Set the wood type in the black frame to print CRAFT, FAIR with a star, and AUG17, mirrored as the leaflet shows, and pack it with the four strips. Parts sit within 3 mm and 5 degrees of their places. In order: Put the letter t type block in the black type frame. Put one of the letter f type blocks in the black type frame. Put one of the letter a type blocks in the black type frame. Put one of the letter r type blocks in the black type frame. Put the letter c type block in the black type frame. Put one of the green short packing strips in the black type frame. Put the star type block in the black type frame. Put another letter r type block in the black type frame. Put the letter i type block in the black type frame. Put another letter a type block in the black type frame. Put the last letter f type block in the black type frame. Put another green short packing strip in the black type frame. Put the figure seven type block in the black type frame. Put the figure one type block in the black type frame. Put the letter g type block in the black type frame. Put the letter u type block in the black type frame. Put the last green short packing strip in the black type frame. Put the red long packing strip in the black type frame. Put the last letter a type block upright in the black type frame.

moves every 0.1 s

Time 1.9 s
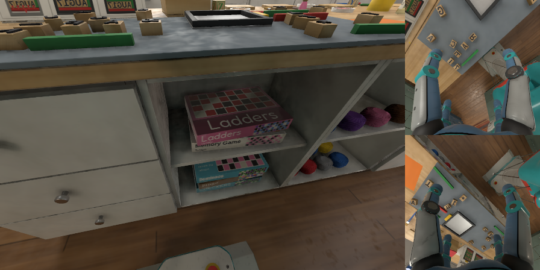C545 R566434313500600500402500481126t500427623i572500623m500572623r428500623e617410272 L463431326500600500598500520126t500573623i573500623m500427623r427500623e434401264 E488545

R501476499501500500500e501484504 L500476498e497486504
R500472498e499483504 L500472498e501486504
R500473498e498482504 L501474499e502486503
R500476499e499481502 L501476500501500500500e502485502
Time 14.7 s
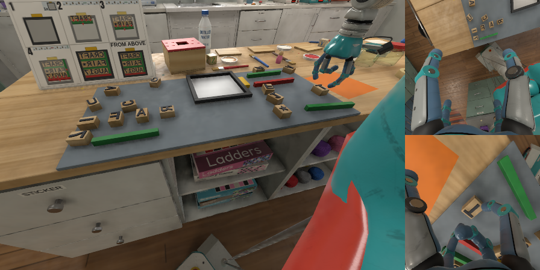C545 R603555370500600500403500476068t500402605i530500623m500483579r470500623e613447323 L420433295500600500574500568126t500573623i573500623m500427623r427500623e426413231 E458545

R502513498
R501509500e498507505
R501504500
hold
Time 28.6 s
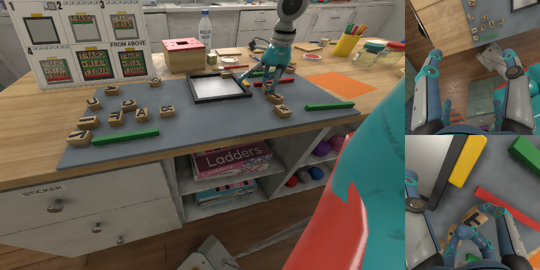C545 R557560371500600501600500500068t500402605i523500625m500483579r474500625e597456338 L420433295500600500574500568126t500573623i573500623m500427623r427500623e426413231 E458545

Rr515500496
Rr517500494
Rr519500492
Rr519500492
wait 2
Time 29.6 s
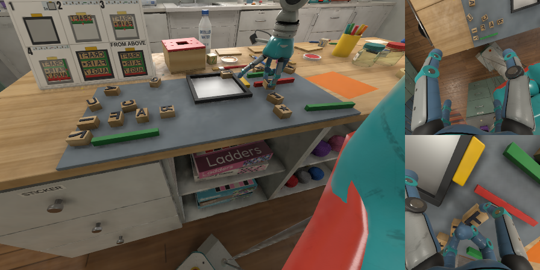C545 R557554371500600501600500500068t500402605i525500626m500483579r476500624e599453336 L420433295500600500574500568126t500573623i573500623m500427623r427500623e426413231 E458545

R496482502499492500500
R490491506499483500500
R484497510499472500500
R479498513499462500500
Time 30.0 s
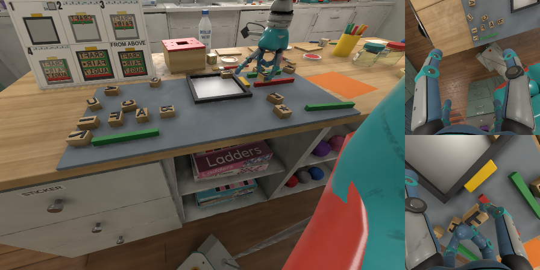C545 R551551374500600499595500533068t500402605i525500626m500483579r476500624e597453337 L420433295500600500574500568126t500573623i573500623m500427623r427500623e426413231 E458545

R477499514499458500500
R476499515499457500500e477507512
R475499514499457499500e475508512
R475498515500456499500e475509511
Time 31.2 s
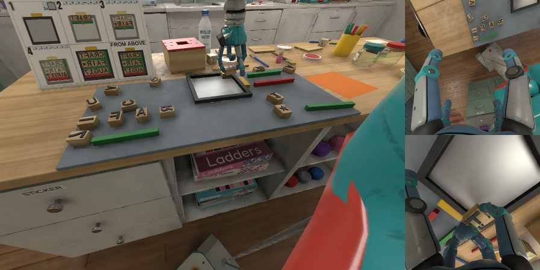C545 R527551389506600501478500597068t500402605i525500626m500483579r476500624e572463347 L420433295500600500574500568126t500573623i573500623m500427623r427500623e426413231 E458545

hold
hold
hold
R500499499500500502500
R500500499501499503500
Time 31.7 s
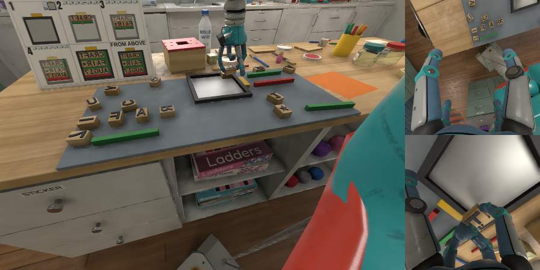C545 R527551389504600501478500597068t500402605i525500626m500483579r476500624e573463347 L420433295500600500574500568126t500573623i573500623m500427623r427500623e426413231 E458545

R501503499
R501507499500500502500
R500510500
R501511500
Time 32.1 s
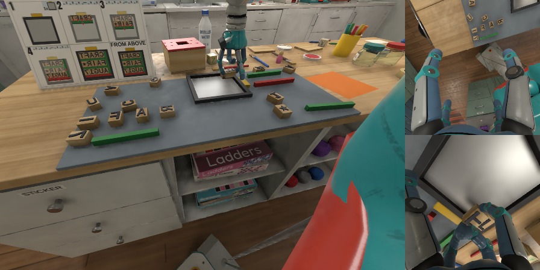C545 R527555389502600501477499597068t500402605i525500626m500483579r476500624e573465347 L420433295500600500574500568126t500573623i573500623m500427623r427500623e426413231 E458545

R502509500
R502506500
R501503500
hold
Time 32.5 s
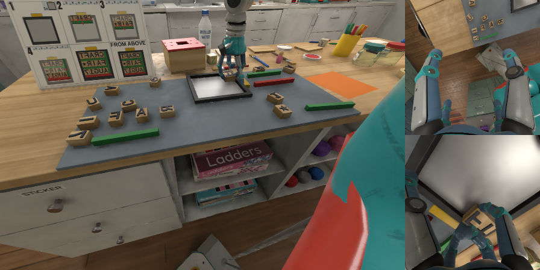C545 R528558390502600501477499597068t500402605i525500626m500483579r477500624e572467347 L420433295500600500574500568126t500573623i573500623m500427623r427500623e426413231 E458545

R500499501
R500498502
hold
R501498501
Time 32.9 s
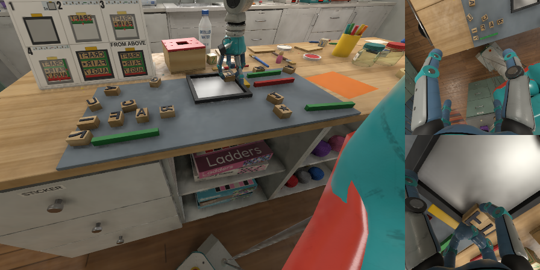C545 R528558390502600501477499597068t500402605i525500626m500483579r477500624e572467347 L420433295500600500574500568126t500573623i573500623m500427623r427500623e426413231 E458545

hold
hold
Ri509500500r491500500
Ri513500500r488500500
Ri513500500
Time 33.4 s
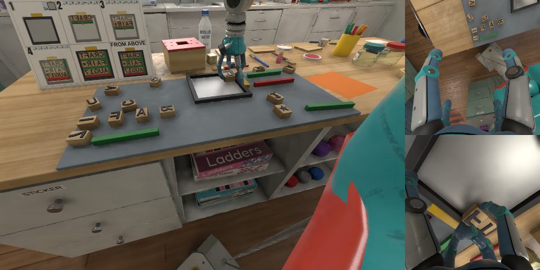C545 R528558391502600501477499597068t500402605i531500627m500483579r472500624e572467347 L420433295500600500574500568126t500573623i573500623m500427623r427500623e426413231 E458545

Ri507500499r494500500
R500499499i499500498r501500499
Ri496500498r503500499
Ri496500498r503500499
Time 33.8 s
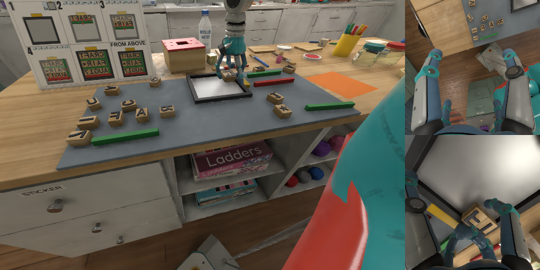C545 R528558391502600501477499597068t500402605i535500625m500483579r468500623e572467347 L420433295500600500574500568126t500573623i573500623m500427623r427500623e426413231 E458545

Rr502500500
Ri499500499
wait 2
R501494499
R500489499
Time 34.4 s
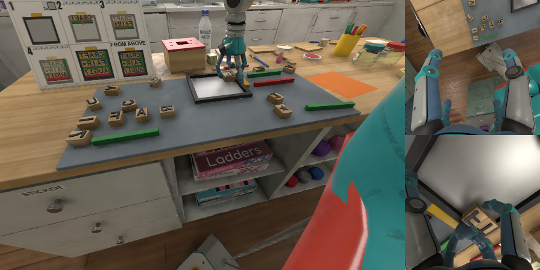C545 R528558390502600501477499597068t500402605i533500624m500483579r470500623e572467347 L420433295500600500574500568126t500573623i573500623m500427623r427500623e426413231 E458545

R496484496500503500500
R490483491500507500500
R480487482500513500500
R469493472500520500500e487491503
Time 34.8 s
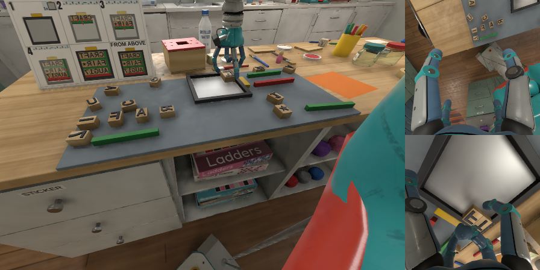C545 R523552386502600501488499599068t500402605i533500624m500483579r470500623e572463347 L420433295500600500574500568126t500573623i573500623m500427623r427500623e426413231 E458545

R461496466500525500500
R458498463500527500500
R458499462499528500500
R458499462500529500500
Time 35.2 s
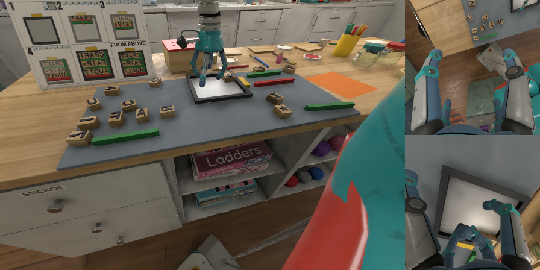C545 R505552371502600500527499596068t500402605i533500624m500483579r470500623e562462348 L420433295500600500574500568126t500573623i573500623m500427623r427500623e426413231 E458545

R457498462500529500500
R458498462500528501500e466500499
R458498463500528501500e464500497
R458499462500529500500e462502495 Le499499499
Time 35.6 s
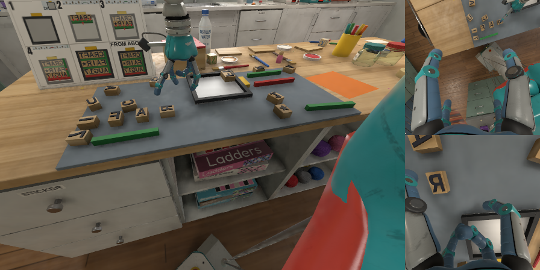C545 R485551354501600500565499576068t500402605i533500624m500483579r470500623e547462348 L420433295500600500574500568126t500573623i573500623m500427623r427500623e427413232 E458545

R458498462500529500500e460503492
R458498463500528501500
R462499466500526501500
R467498471501522500500
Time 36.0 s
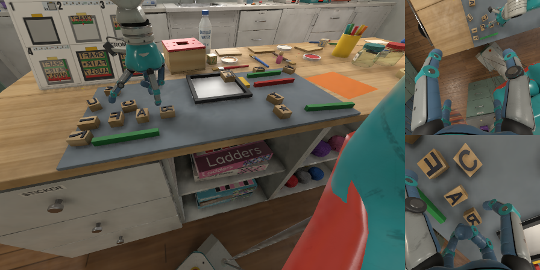C545 R467552338500600500591500542068t500402605i533500624m500483579r470500623e530464343 L420433295500600500574500568126t500573623i573500623m500427623r427500623e426413231 E458545

R479498480501515500500
R490499489500507501500
R497499496500503501500
R500499499500501500500
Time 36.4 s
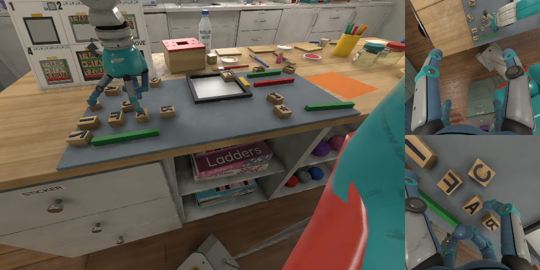C545 R460552333500600500596500529068t500402605i533500624m500483579r470500623e524464341 L420433295500600500574500568126t500573623i573500623m500427623r427500623e426413231 E458545

hold
hold
hold
R500500501500501500500
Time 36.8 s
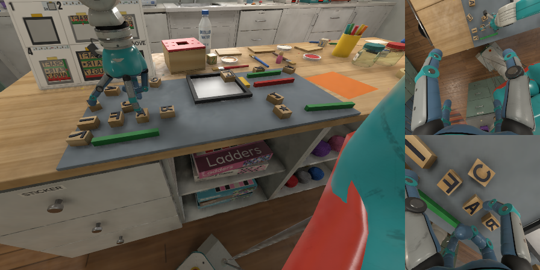C545 R460552333500600500596500528068t500402605i533500624m500483579r470500623e524464341 L420433295500600500574500568126t500573623i573500623m500427623r427500623e426413231 E458545

R499502501500502500500
R499508501500503500500
R499513501
R500515501500501501500
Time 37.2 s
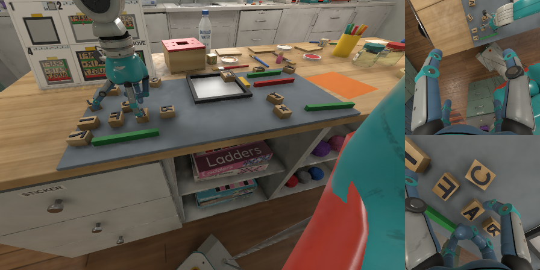C545 R460556333500600500597500525068t500402605i533500624m500483579r470500623e523467340 L420433295500600500574500568126t500573623i573500623m500427623r427500623e426413231 E458545

R500513500
R501509499
R501504499
R500501500
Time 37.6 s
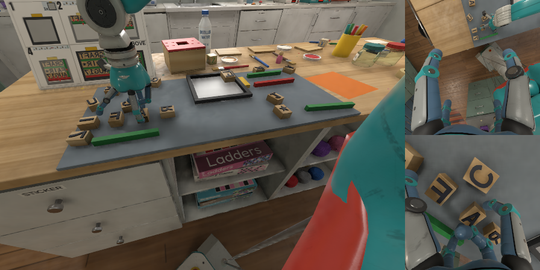C545 R460560334500600500597500525068t500402605i533500624m500483579r470500623e522470340 L420433295500600500574500568126t500573623i573500623m500427623r427500623e426413231 E458545

hold
hold
hold
R501498499i488500500r510500500
hold
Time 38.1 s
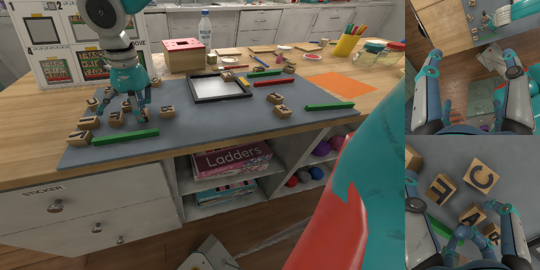C545 R460560334500600500597500525068t500402605i531500624m500483579r471500623e522471340 L420433295500600500574500568126t500573623i573500623m500427623r427500623e426413231 E458545

Ri489500500
Ri491500499r507500499
Ri487500497r511500497
Rr515500496
Rr517500494
Rr519500492
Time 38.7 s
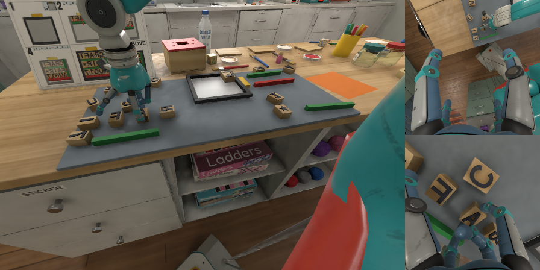C545 R460560334500600500597500525068t500402605i526500625m500483579r477500625e522470340 L420433295500600500574500568126t500573623i573500623m500427623r427500623e426413231 E458545

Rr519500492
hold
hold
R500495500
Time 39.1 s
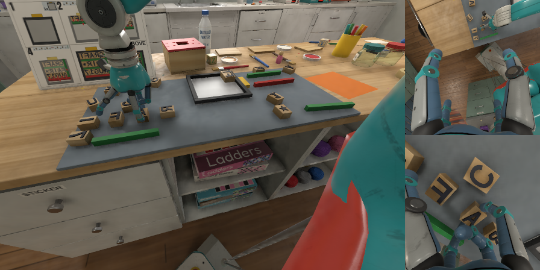C545 R460560334500600500597500525068t500402605i526500626m500483579r478500624e522470340 L420433295500600500574500568126t500573623i573500623m500427623r427500623e426413231 E458545

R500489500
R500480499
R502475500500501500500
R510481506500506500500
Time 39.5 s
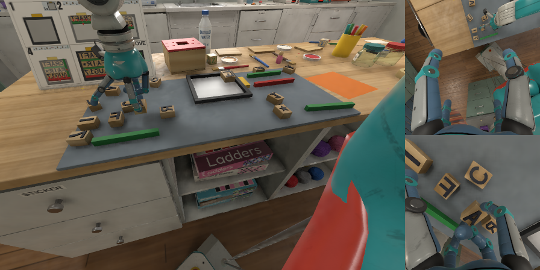C545 R460552334499600500597501523068t500402605i528500626m500483579r479500624e524466341 L420433295500600500574500568126t500573623i573500623m500427623r427500623e426413231 E458545

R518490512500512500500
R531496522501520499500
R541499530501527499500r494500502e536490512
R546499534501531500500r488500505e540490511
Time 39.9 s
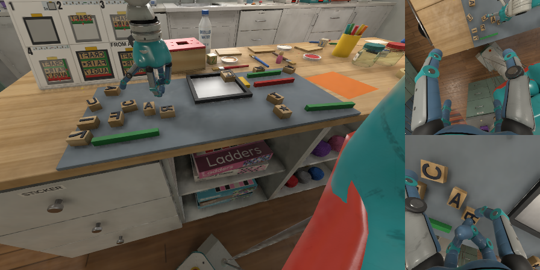C545 R475551345500600501599500489068t500402605i514500622m500483579r489500620e535462345 L420433295500600500574500568126t500573623i573500623m500427623r427500623e426413231 E458545

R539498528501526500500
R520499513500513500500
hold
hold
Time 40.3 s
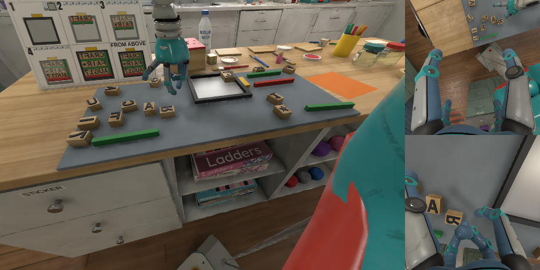C545 R482552349500600501596500471068t500402605i513500622m500483579r481500623e544461345 L418434294500600500574500567126t500573623i573500623m500427623r427500623e424414230 E458545

hold
R497498498500497500500
R492498495500493500500
R480499489500484500500
